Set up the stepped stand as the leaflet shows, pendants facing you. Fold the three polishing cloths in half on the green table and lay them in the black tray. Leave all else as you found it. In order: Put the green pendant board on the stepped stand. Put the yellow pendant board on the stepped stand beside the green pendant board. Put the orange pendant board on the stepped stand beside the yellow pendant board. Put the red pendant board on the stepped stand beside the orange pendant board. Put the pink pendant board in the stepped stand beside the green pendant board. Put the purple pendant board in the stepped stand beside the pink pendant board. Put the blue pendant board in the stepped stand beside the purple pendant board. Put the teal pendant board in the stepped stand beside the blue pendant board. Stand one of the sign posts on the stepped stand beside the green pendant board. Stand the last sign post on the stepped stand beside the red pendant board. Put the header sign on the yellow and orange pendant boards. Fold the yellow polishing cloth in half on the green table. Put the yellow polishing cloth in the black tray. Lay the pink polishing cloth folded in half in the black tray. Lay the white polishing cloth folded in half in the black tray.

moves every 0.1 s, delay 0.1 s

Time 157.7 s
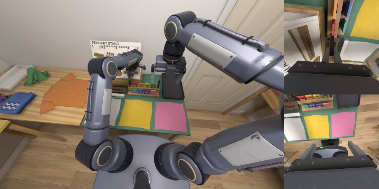C555 R527586330500600500600500491110e572531265 L471648397467594503491500400013e460565328 E505555

L500505499
L500504499
L500504499
L499504499
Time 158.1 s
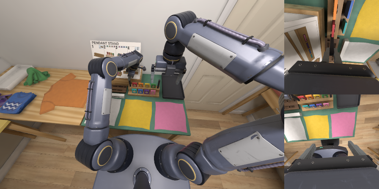C555 R527586330500600500600500491110e572531265 L471650397467594503491500400013e459566329 E505555

L499505499
L500504499
L500503499
hold
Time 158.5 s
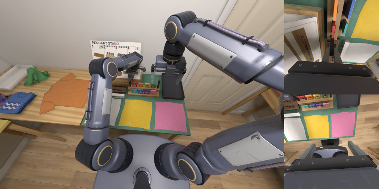C555 R527586330500600500600500491110e572531265 L471652397467594503491500400013e459567330 E505555

hold
L500500499500500500512
hold
hold
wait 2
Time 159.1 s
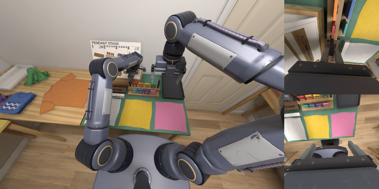C555 R527586330500600500600500491110e572531265 L471652397467594503491500400025e460567330 E505555

hold
hold
hold
L499494499
